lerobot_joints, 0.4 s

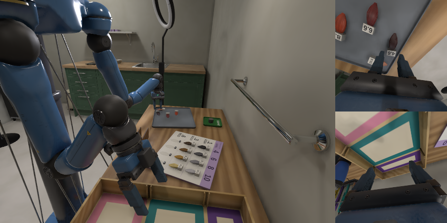R joints 15 5 137 0 -114 0, 462 -316 189, 44 -12 -89, 25 97 0, 94. L joints 60 13 101 0 -114 53, 290 582 50, 0 0 -100, -92 -39 0, 38. Torso joints 638. Base. Camera 539 -617 540, -13 91 -39, 99 15 2
{"right_j1.pos": 14.5, "right_j2.pos": 4.6, "right_j3.pos": 136.7, "right_j4.pos": -0.3, "right_j5.pos": -114.3, "right_j6.pos": 0.0, "right_grip.pos": 100, "left_j1.pos": 60.2, "left_j2.pos": 12.9, "left_j3.pos": 101.3, "left_j4.pos": -0.1, "left_j5.pos": -114.1, "left_j6.pos": 52.7, "left_grip.pos": 40, "t1.pos": 638.4, "forward.pos": 0.0, "left.pos": 0.0, "turn_left.pos": 0.0}

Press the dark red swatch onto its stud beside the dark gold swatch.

{"right_j1.pos": 14.5, "right_j2.pos": 4.6, "right_j3.pos": 136.7, "right_j4.pos": -0.3, "right_j5.pos": -114.3, "right_j6.pos": 0.0, "right_grip.pos": 100, "left_j1.pos": 60.0, "left_j2.pos": 11.8, "left_j3.pos": 99.1, "left_j4.pos": -0.2, "left_j5.pos": -110.8, "left_j6.pos": 52.7, "left_grip.pos": 40, "t1.pos": 638.4, "forward.pos": 0.3, "left.pos": -0.2, "turn_left.pos": 0.0}
